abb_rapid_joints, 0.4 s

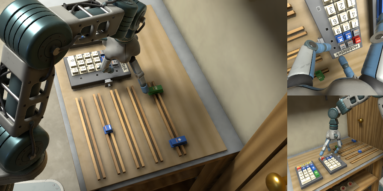R joints -7 -34 16 105 -17 53 17, 473 331 74, -5 19 -98, 78 62 8, 36, tips 0 -27 158, 124 0 138, 0 27 157, -124 0 138. Torso joints 529. Camera 406 -337 865, 14 56 -82, 99 -10 10
MoveAbsJ [-7.0,-34.5,15.7,104.8,-17.0,52.9,16.8], vmax, fine, tool0;
g_MoveTo 35.9;
Set_thumb [0.0,-27.5,157.7];
Set_index [123.5,0.0,138.4];
Set_middle [0.0,27.5,157.4];
Set_ring [-123.7,0.0,137.8];
Set_torso [528.8];

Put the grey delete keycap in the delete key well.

MoveAbsJ [-8.7,-34.6,8.5,112.9,-11.5,53.6,34.7], vmax, fine, tool0;
g_MoveTo 36.4;
Set_thumb [0.0,-27.5,157.4];
Set_index [123.3,0.0,138.7];
Set_middle [0.0,27.7,157.4];
Set_ring [-123.7,0.0,138.8];
